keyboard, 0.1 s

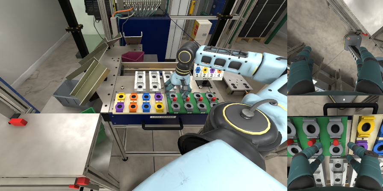R 162 448 416, -1 100 0, -100 -1 0, 60, tips 19 -39 131, 19 38 131, -19 37 131, -19 -37 131. L -530 57 -183, 0 100 0, 74 0 67, 112, tips 19 66 131, 19 -66 131, -19 -66 131, -19 66 131. Base. Head -42 48. Camera 505, 0 74 67, 100 0 0

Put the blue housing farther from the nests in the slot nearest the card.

R> a4 r3 s2 z4
